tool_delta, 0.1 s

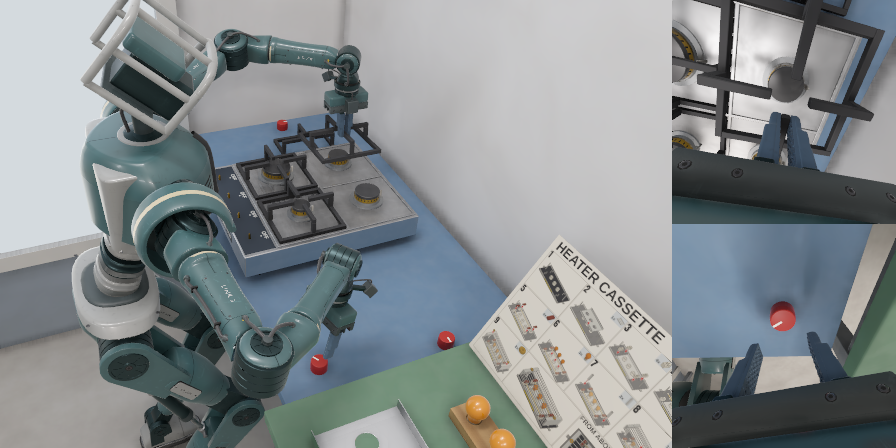R 20 984 835, -17 98 -13, 62 1 -78, 54. L 70 856 1485, 1 100 -1, 91 0 41, 10. Base. Camera 1066, 3 62 78, 100 -6 0

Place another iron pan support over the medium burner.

R500500500500500500500 L494498505500501500490
